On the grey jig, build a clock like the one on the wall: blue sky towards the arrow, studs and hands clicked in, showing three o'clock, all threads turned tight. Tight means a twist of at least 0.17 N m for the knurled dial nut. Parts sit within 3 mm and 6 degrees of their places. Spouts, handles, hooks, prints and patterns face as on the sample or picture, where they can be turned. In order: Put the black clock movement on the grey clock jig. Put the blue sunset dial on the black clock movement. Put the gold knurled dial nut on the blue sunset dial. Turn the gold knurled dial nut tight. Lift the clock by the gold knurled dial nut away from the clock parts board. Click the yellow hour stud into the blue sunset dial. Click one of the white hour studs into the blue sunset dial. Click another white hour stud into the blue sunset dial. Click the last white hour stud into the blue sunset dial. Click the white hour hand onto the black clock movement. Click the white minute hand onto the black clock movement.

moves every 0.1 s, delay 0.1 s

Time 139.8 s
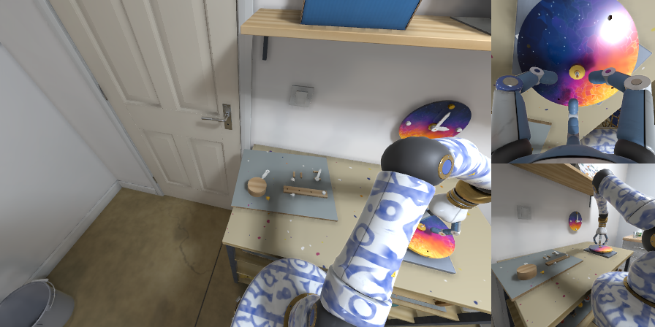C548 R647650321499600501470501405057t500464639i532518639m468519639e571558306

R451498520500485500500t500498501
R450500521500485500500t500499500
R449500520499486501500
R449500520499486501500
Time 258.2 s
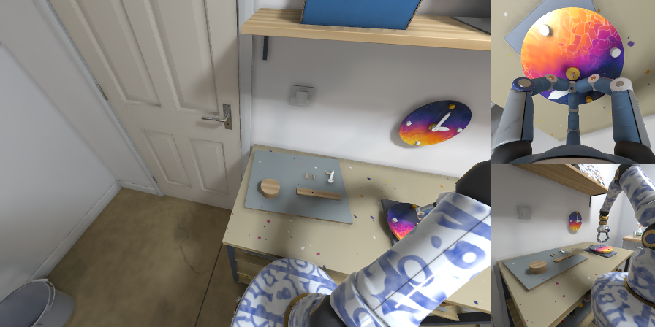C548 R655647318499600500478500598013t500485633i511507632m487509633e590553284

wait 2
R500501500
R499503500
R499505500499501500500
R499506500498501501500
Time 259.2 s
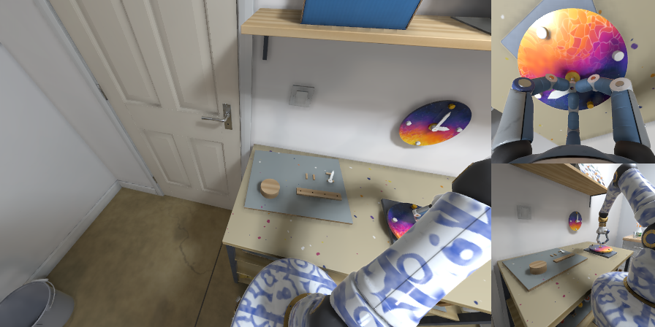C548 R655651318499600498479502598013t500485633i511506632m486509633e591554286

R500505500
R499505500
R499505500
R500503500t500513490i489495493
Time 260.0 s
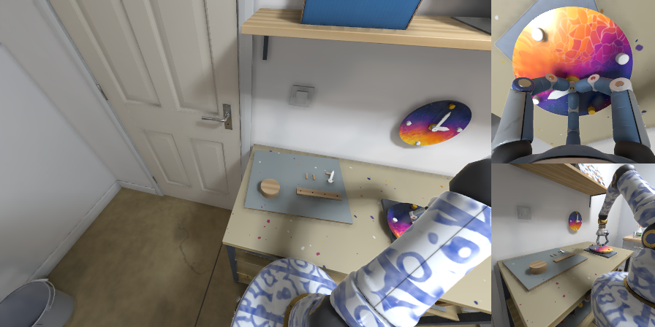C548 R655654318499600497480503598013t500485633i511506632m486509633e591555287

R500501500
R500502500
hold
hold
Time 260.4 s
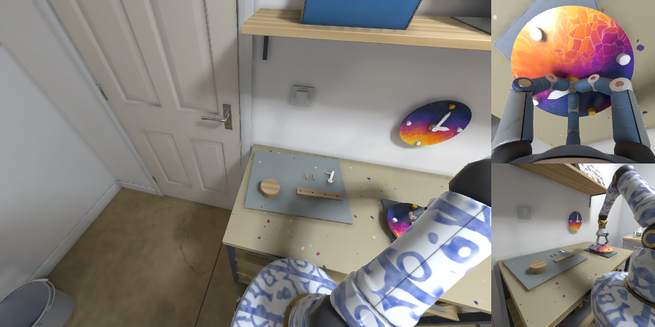C548 R655655318499600497480503598013t500485633i511506632m486509633e592556287

R500501500
R500503500t500518486i482492487m522483476
R500505500t500520484i480490485m524482473
R500506500t500520483i480490484m524482472
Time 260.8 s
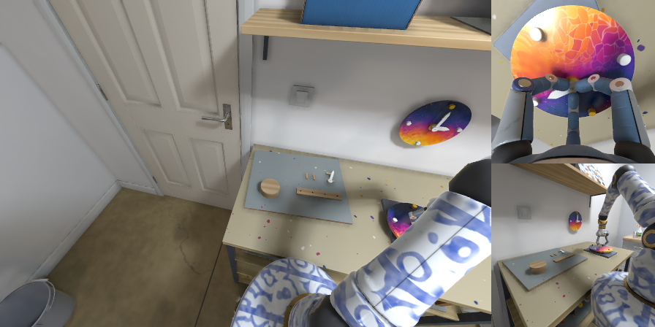C548 R655655318499600497480503598013t500485633i511507632m486509633e592556287

hold
R500506500
hold
hold
R500508500
R500510500
Rt500519485i479487479m525485477
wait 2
R500512500
R500513500
R500513500
hold
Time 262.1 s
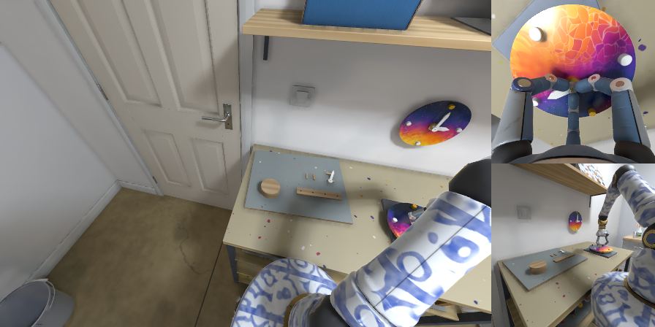C548 R656656318500600497480502598013t500485632i511507631m486509632e592556288

hold
R500506500t500515490i483490486m520488485
R500500500500500500500t500505497i493496496m508495496
R500499500t500499500i500501500m501500500
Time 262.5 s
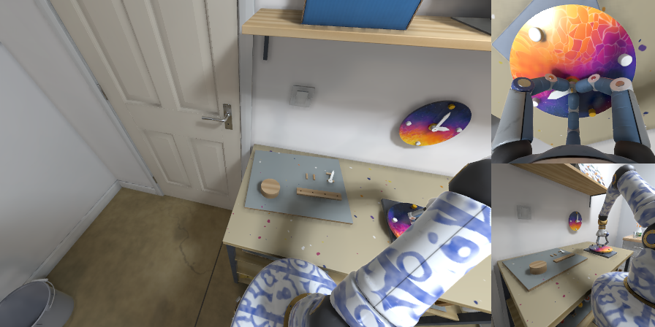C548 R655656318499600497480502598013t500485633i511506631m486509632e591555287

Ri501501500m499501500
Rt500498499i502501499m498501499
Rt500497500i503501500m497502500
Ri503502500m498501500
R500497500t500497500i505503501m498501500
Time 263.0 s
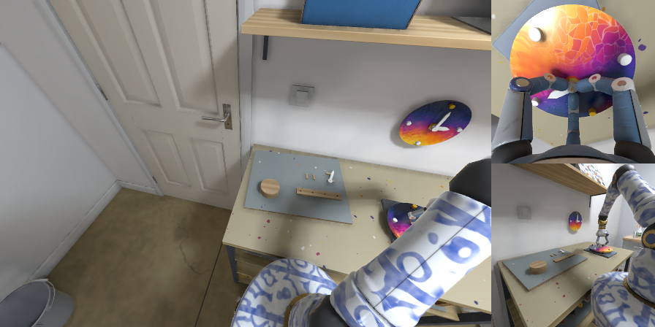C548 R655655318500600497480502598018t500482632i513507631m484510632e591555287

R500489500
R496483504500501500500
R484485514500505500500m499500500
R473489525500510500500
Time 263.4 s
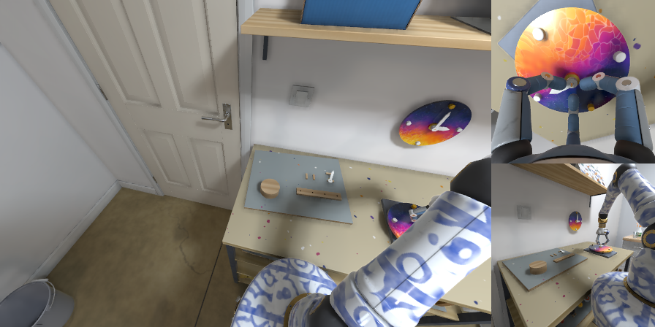C548 R653650319500600498482502598024t500480632i517510632m483511632e588553287

R466495531500512500500
R464499533501512500500
R464501533501512500500
R464501533500513500500
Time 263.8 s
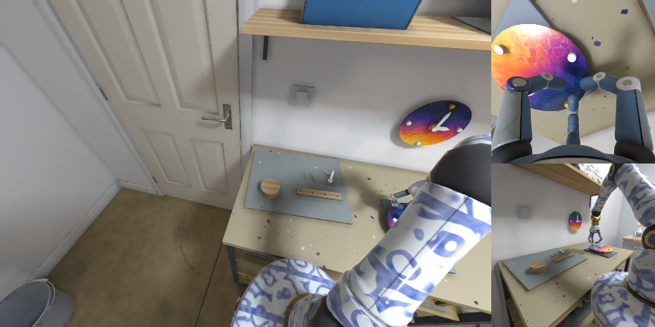C548 R638649333500600498499502600024t500480632i517510632m483510632e579550292

R464500533500513500500
R463500533501512500500
R463501533501512500500
R464501533501513500500
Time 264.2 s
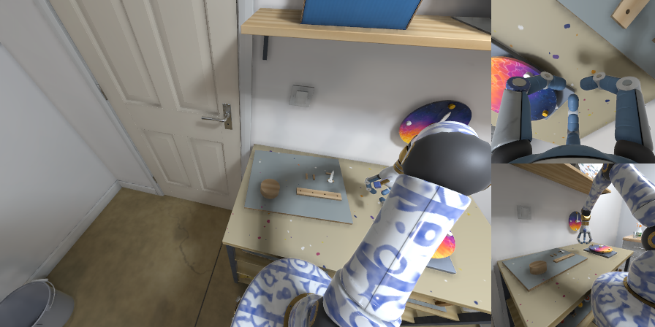C548 R622649348500600499519501598024t500480632i517510632m483510632e571551298

R464501533501513500500e479504516
R464501533501512500500
R464501533501512500500
R467502531501512500500
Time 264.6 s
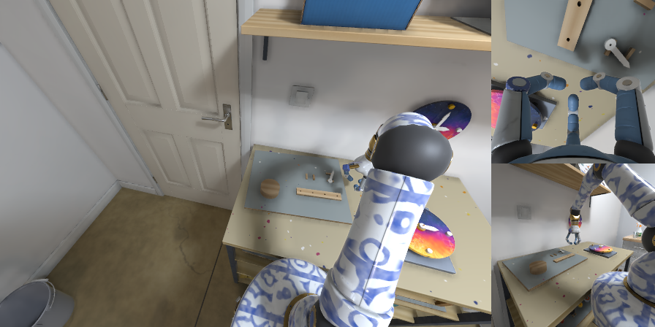C548 R606650363500600500538500593024t500480632i517510632m483510632e562553305

R471506525500510500500
R478509519500507500500
R489511510
R498510503501501500500
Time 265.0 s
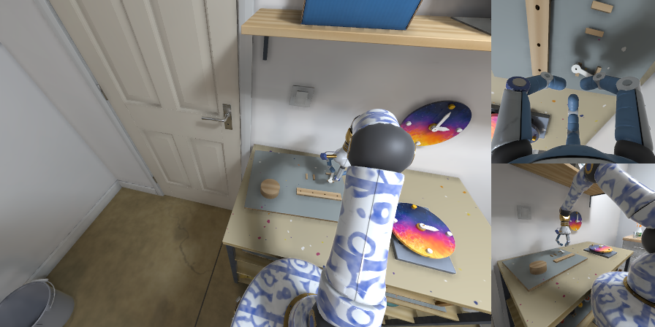C548 R595653373500600499550500587024t500480632i517510632m483510632e558557310

R500505500
R500501499
hold
hold
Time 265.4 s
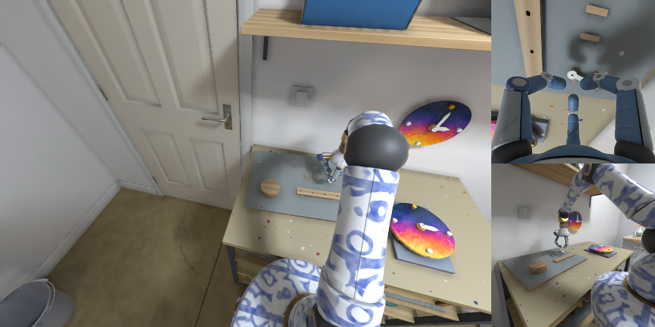C548 R594655374500600500550500586024t500480632i517510632m483510632e558557310

hold
R500509500
R500518499
R500520499
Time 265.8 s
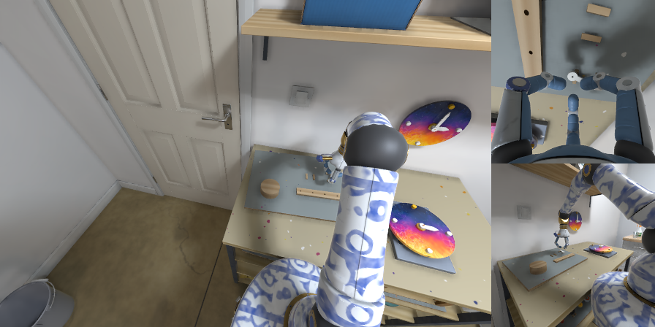C548 R594659373500600500550500587024t500480632i517510632m483510632e559559311

R500517500t500503500i498499500m502498500
R500512500t500505500i496498500m504497500
R500507500
Rt500504500i496498500m504498500
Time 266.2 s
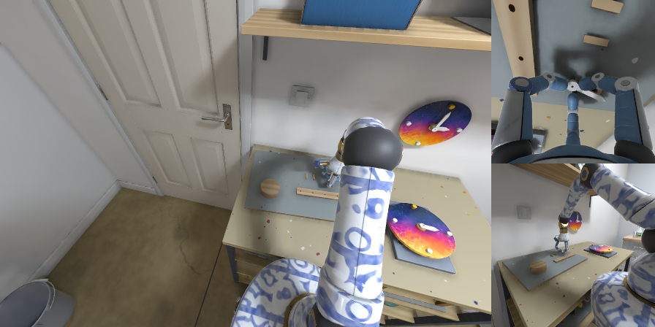C548 R594664374500600500550500587017t500484632i514509632m485508632e559561313

Rt500503500i496497500m504498500
Rt500499500i499499500m500500501
Rt500502498i496498497m505497497
hold
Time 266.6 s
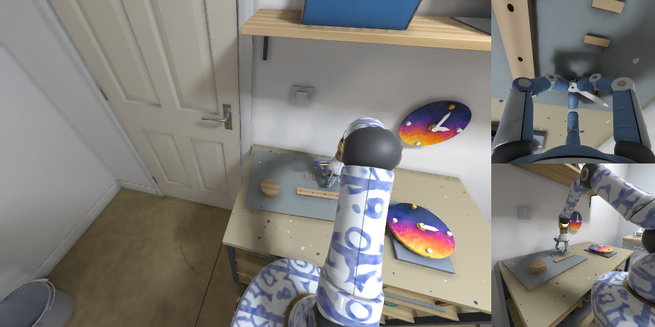C548 R594664374500600500550500587014t500485632i513507632m487507633e559561313

Rt500504498i496497497
R500499499i495497497m506497497
R501492498t500505497m506497496
R504484496i493496496m507496496
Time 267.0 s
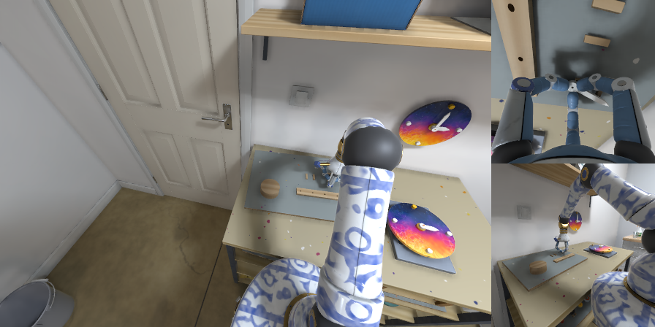C548 R595663373500600500550500587013t500485633i513507632m488507633e559560312

R515481487500499500500
R527482476500497500500t500507496i492496495m508496495
R534485471500496500500i491495495m509495494
R536489469500496500500t500508495i491495494m509495493
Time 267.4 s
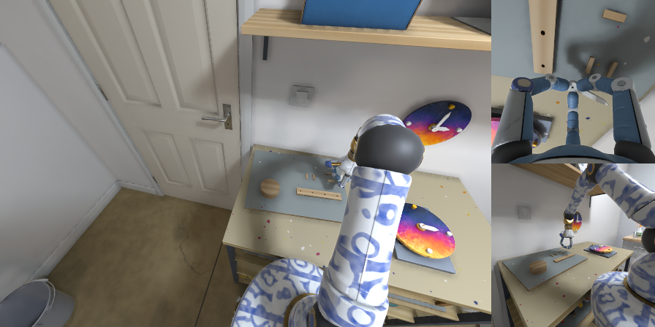C548 R605655364500600501547499588013t500485633i513507632m488507633e563554306

R536491468500496500500i490494493m510494493
R536490468500496500500
R536490467499496500500t500509494i489493492m511493492
R536490468499496500500t500510493i488493491m512493491
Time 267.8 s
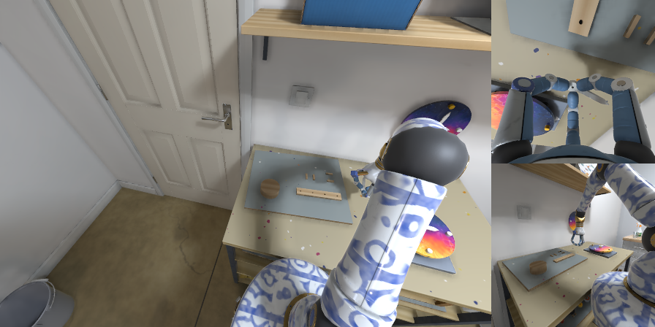C548 R621651350500600501541499591013t500485633i513507632m488507633e570551298

R536491468500496500500
R536490468500496500500t500511492i486492490m513492490
R536490468499496500500
R537491468499496500500t500512491i485492488m514491488
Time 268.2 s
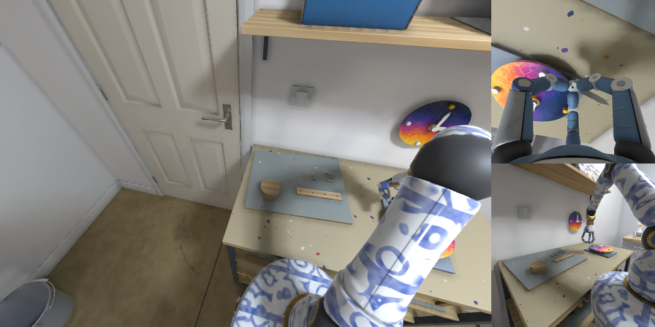C548 R637647335500600501535499594013t500485633i513507633m488507633e578550292

R536492468500496500500
R535492469500497500500
R530496473500497500500
R524502479500497500500
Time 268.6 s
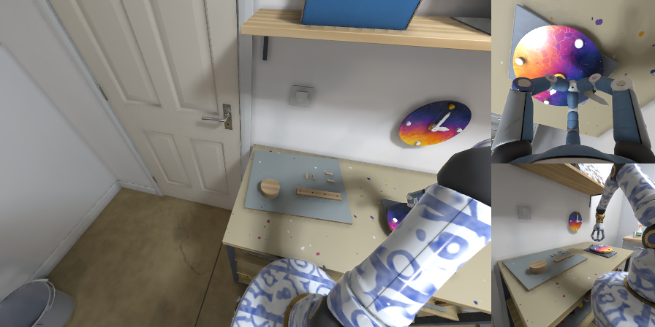C548 R652644322499600501530499595013t500485633i512507632m488507633e585551287

R514507488
R504509496
R500506500500500499500
hold
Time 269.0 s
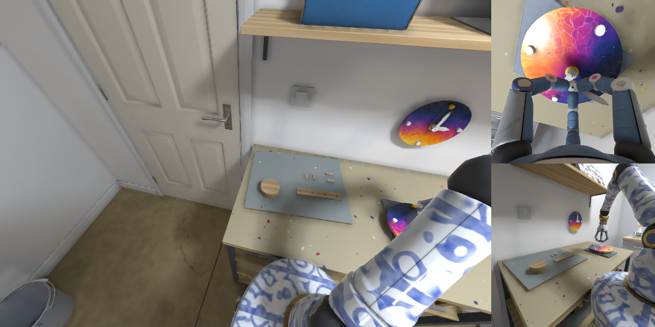C548 R656647318500600501529499596013t500485633i512507632m488507633e588553287

hold
hold
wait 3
R500501500498500499500
R500503500496500499500
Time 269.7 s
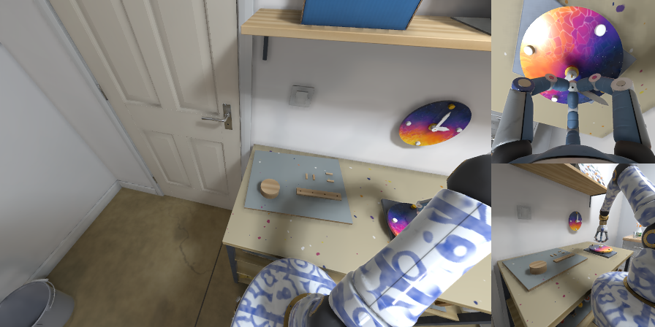C548 R656647319500600500529500596013t500485633i512507632m488507633e588553287

R499504500494501498500
R499505500493501498500
R499505500493500498500
R500505500495500498500
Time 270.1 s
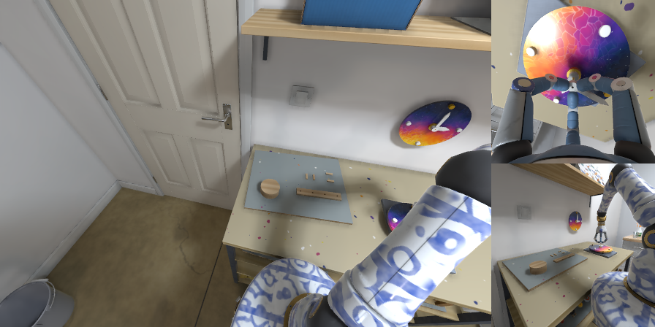C548 R656649318503599490530509595013t500485633i512507632m488507633e587555291

R499505500497500499500
R499505500
R500505500499500500500
R500504500
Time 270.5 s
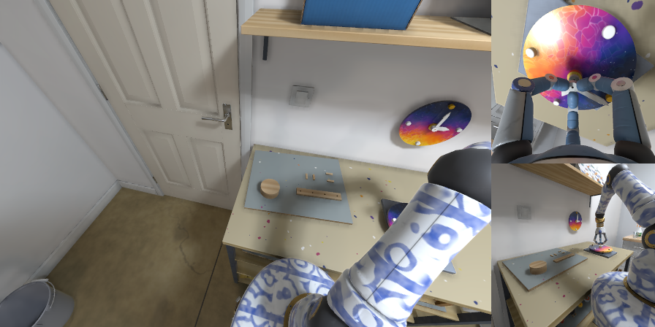C548 R655652318504599487530511595013t500485633i512507632m488507633e587556293

R500502500t500513490i485491488m515491489
R500502500
R500502500
R500502500
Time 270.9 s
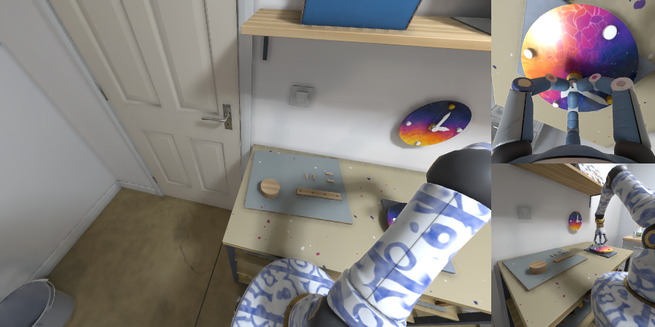C548 R655653318504599487530511595013t500485633i512507632m488507633e587557293

hold
R500501500e498501503
R500502500
R500501500
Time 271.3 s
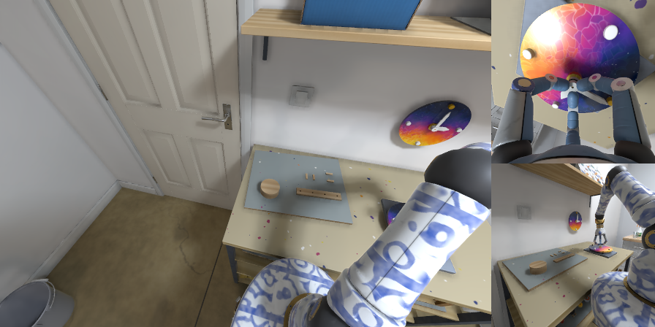C548 R655654318504599487530511595013t500485633i512507632m488507633e587557294

hold
hold
R500501500
R500503500t500518485i479487481m521488481
R500505500t500519483i477486478m523486478
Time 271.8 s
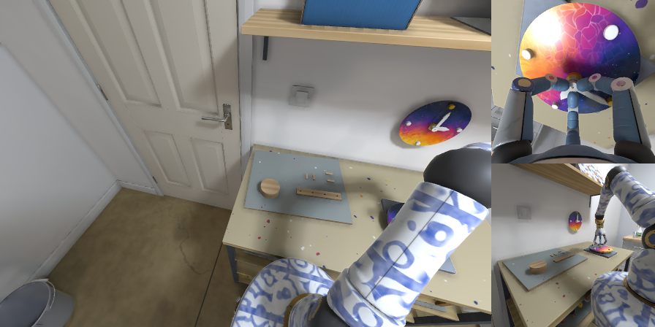C548 R656654318504599487530511595013t500485633i513507632m488507633e587557294

R500506500t500520483
hold
hold
R500505500
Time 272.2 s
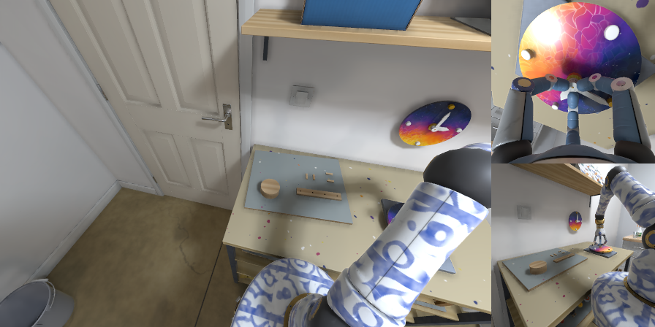C548 R656654318504599487530511595013t500485633i513507632m488507633e588557295

hold
Rt500515488i481488484m518489485
R500502500t500506497i493496496m507496496
R500499500500500500500t500499500i500500501m500500501
Ri501501500m499501500
Rt500498500i502501500m498501500
Rt500497500i503502500m497502500
Rt500497500m496502500
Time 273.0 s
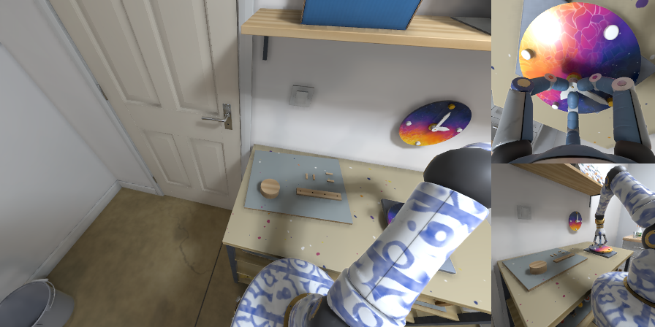C548 R655654318504599487530511595016t500484633i514508633m486508633e587557294

R500499500t500499500m498501500
R500493500t500494500i505503500m495503500
R500485500t500489501i510506500m491506500
R500473500t500486502i514508503m487508503
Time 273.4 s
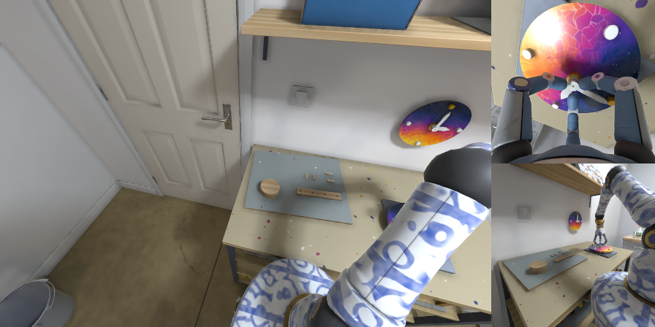C548 R655652318504599487530511595026t500478633i518510633m482510633e586556293

R500462500t500486507i515509510m485509510
R500458500t500484512i514508512m487507511
R500461500t500488510i510506509m489506509
R500471501
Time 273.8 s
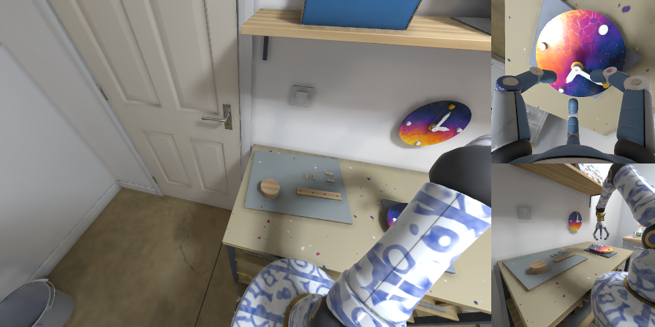C548 R655636318505599487530511595067t500459643i536521644m465521643e583551290

R500481500
R500491500
hold
hold
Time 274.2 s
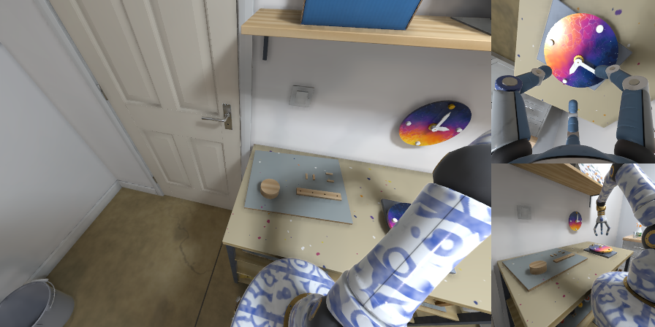C548 R655628318504599487530511595075t500455646i539523646m460523646e582551289

hold
hold
hold
hold
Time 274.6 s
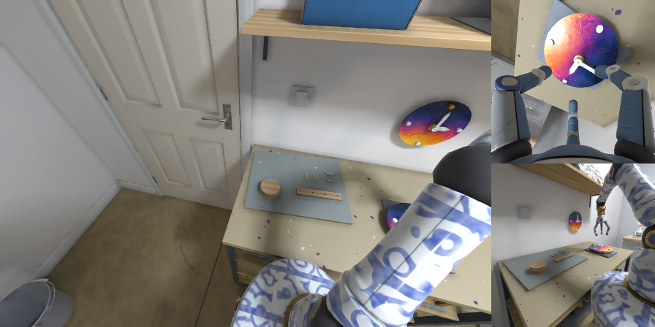C548 R655628318504599487530511595075t500455646i539523646m460523646e583551289

hold
hold
hold
hold
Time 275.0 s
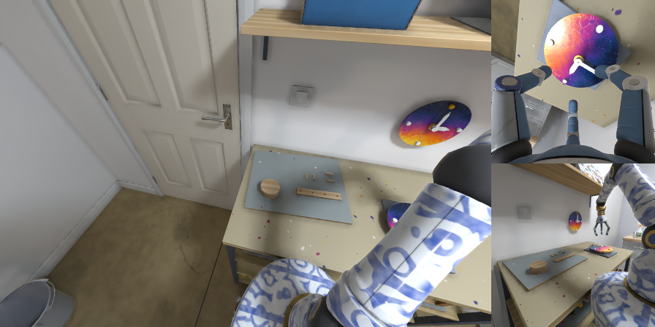C548 R655628318504599487530511595075t500455646i539523646m460523646e583551289

done
